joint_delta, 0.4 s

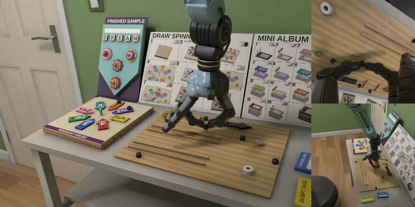R joints 47 75 15 83 -26 28 -123, 627 -411 72, -1 6 -100, -25 97 6, 8, tips 0 -18 158, 30 113 167, 0 13 160, -30 111 168. Torso joints 817. Camera -135 -589 495, 84 36 -40, 36 -93 -8

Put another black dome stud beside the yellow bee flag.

R405466486580504451587492t500502499i500504496m500496498r500506495
